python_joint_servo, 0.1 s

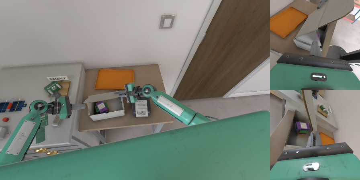R joints 15 23 -42 94 -101 38 -106, 534 17 164, 30 88 -38, 74 4 68, 5. L joints 3 37 -16 98 -92 65 -73, 497 220 154, 17 -80 -57, -98 -21 -1, 0. Torso joints 880. Base. Head -11 57. Camera 121 -13 838, 53 -11 -84, -20 -98 0
right.servo_j([0.254, 0.401, -0.727, 1.636, -1.758, 0.657, -1.846])
right.gripper.move(0.005)
left.servo_j([0.045, 0.647, -0.288, 1.702, -1.612, 1.137, -1.281])
left.gripper.move(0.000)
torso.move(0.880)
base.move(0.000, 0.000, 0.000)
head.move(-0.201, 1.001)

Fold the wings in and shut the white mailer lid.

right.servo_j([0.224, 0.400, -0.729, 1.637, -1.751, 0.607, -1.948])
right.gripper.move(0.000)
left.servo_j([0.151, 0.697, -0.332, 1.744, -1.657, 1.253, -1.194])
head.move(-0.200, 1.001)
